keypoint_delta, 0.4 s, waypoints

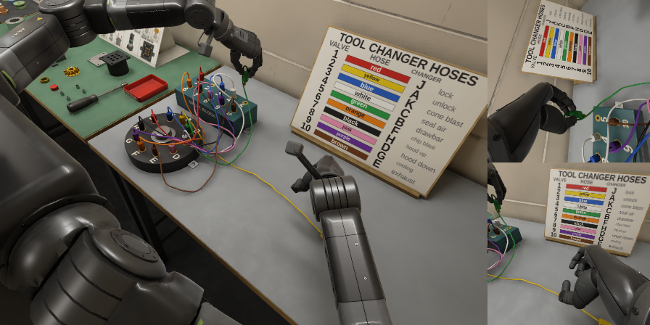R 142 545 460, -35 83 43, 69 -8 72, 14, tips 18 26 107, 17 68 108, 6 43 75, -10 40 66, -21 39 60. L 10 454 781, 2 94 34, -100 0 7, 6, tips 15 -35 125, 24 -57 126, 6 -54 125, -10 -43 56, -22 -42 51. Base. Camera 645, 0 73 68, 100 0 0

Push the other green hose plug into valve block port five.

R514503468543531436544533448t500500500i500500500m500500500r500500500l501500500 L505549513495499497483499503t502481493i497511496m500508496r500500500l500500500 B500500500
